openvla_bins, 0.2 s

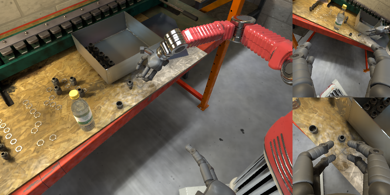R -22 -113 969, -57 42 70, 1 -85 52, 28, tips 18 -23 146, 18 21 146, -18 21 146, -18 -21 146. L 75 194 511, -56 -21 80, 57 -80 19, 126, tips 18 74 147, 18 -74 147, -18 -74 147, -18 74 147. Camera 816, -1 -62 -79

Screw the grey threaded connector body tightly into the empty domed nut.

121 138 140 133 141 134 63 128 128 128 128 128 128 128 128 128 128 128 128 128 128 128 128 128 128 255 128 128 128 128 128 128 128 128 128 128 128 128
